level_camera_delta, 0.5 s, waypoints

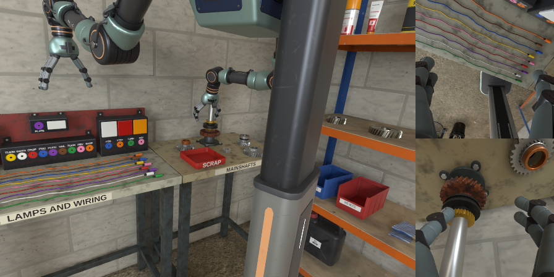R 9 286 1280, -14 93 34, -94 -1 -35, 81, tips 0 -50 145, 12 48 147, -12 49 147. L -464 110 865, 0 100 0, 60 0 80, 126, tips 0 75 145, 12 -74 147, -12 -74 147. Base. Camera 449, 2 30 95, 100 -6 0

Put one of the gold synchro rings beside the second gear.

R533526567502498500485t500506500i500491500m500492500 L500500500 B500500500
